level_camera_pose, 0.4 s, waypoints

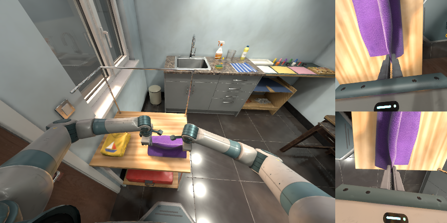R 115 709 378, 2 97 26, 7 -26 96, 6. L -121 717 395, 1 99 11, -7 11 -99, 7. Base. Head 4 45. Camera 1629, 0 71 70, 100 0 0
R529677345502597526507474596006 L470679349501599511493511401007 B500500500 E500500

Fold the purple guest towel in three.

R530681354501600507508493599007 L470683357500600496492496400006
